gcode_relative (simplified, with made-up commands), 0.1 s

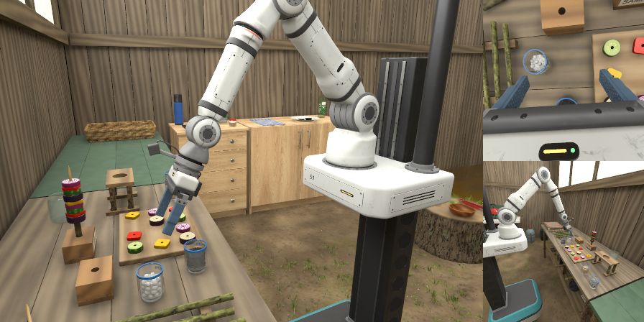R 655 37 143, 47 3 -88, -8 -99 -8, 110. Base. Camera 798 739 483, -42 -86 -27, -90 44 0

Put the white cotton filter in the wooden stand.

G91 G1 X3.1 Y16.6 Z-1.6 A-1.3 B-1.1 C3.3 S110.0
